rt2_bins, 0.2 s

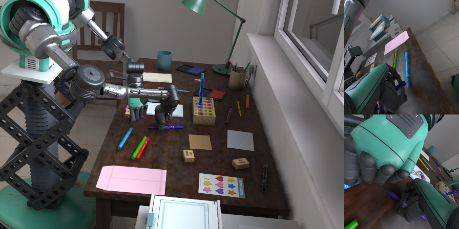R 497 -82 2, 0 -1 -100, -26 97 -1, 0, tips 19 40 101, 21 54 101, 6 43 71, -10 41 63, -21 39 56. L 390 -113 35, 1 1 -100, -26 97 1, 1, tips 18 -36 106, 18 -58 107, 7 -46 62, -10 -43 56, -22 -41 51. Base. Camera 570 -1510 780, -2 90 -44, 100 6 8

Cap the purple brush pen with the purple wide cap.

0 146 133 129 128 128 128 227 126 112 135 125 143 136 128 128 131 128 128 130 128 128 130 148 133 128 128 128 130 255 128 128 128 128 128 128 128 128 128 128 128 128 128 128 128 128 128 128
